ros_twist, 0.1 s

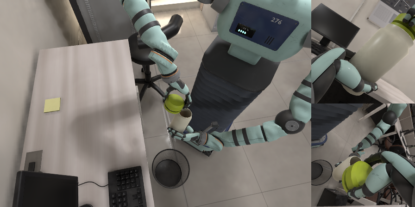R 423 -126 978, 34 -6 -94, -31 94 -17, 64, tips 13 1 104, 18 77 105, 4 79 105. L 443 -94 830, -18 -98 2, -93 16 -34, 58, tips 13 -7 105, 17 -85 106, 3 -71 106. Camera 743 0 1579, -40 -27 -88, -57 82 1

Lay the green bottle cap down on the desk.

right_twist: {linear: {x: 0.010, y: -0.028, z: -0.002}, angular: {x: 0.52, y: -0.07, z: -1.38}}
right_gripper: {position: 0.049}
right_thumb: {thumb_x: 0.000, thumb_y: 0.000, thumb_z: 0.000}
right_index: {index_x: 0.000, index_y: 0.000, index_z: 0.000}
right_middle: {middle_x: 0.000, middle_y: 0.000, middle_z: 0.000}
left_twist: {linear: {x: 0.000, y: 0.000, z: 0.000}, angular: {x: 0.00, y: 0.00, z: 0.00}}
left_gripper: {position: 0.043}
left_thumb: {thumb_x: 0.000, thumb_y: 0.000, thumb_z: 0.000}
left_index: {index_x: 0.000, index_y: 0.000, index_z: 0.000}
left_middle: {middle_x: 0.000, middle_y: 0.000, middle_z: 0.000}
